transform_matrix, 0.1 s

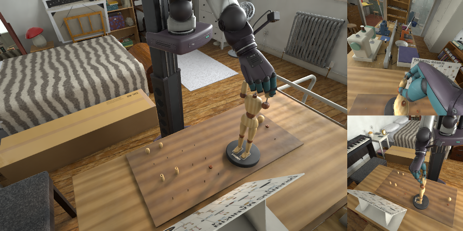R 607 -231 358, 24 31 -92, 76 -65 -2, 7, tips 16 31 124, 16 61 125, 7 45 63, -10 43 56, -22 42 51. Base. Camera 764 -793 721, -55 53 -64, 74 67 -8
matrix: 0.601 0.763 0.239 0.607 0.698 -0.646 0.309 -0.231 0.390 -0.019 -0.921 0.358; gripper: 0.007; thumb: 0.016 0.031 0.124; index: 0.016 0.061 0.125; middle: 0.007 0.045 0.063; ring: -0.010 0.043 0.056; little: -0.022 0.042 0.051
base: 0.000 0.000 0.000

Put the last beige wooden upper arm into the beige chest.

matrix: 0.598 0.763 0.246 0.608 0.698 -0.647 0.308 -0.232 0.394 -0.013 -0.919 0.335; gripper: 0.000; thumb: 0.017 0.041 0.121; index: 0.017 0.049 0.121
